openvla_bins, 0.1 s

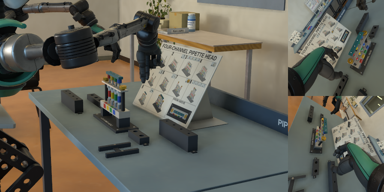R 0 -63 1597, 0 97 25, 7 -25 97, 34, tips 15 22 125, 24 71 126, 6 71 125, -10 41 66, -21 39 60. L -153 -147 1887, -1 97 25, -99 -4 12, 50, tips 15 -14 125, 24 -79 126, 6 -79 126, -10 -41 65, -21 -39 59. Base. Camera 548, 0 -97 -24

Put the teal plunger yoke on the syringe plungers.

128 128 128 128 128 128 90 128 128 128 128 128 128 128 128 128 128 128 128 128 128 128 124 126 138 128 142 131 132 128 128 128 128 128 128 128 128 128 128 128 128 128 128 128 128 128 128
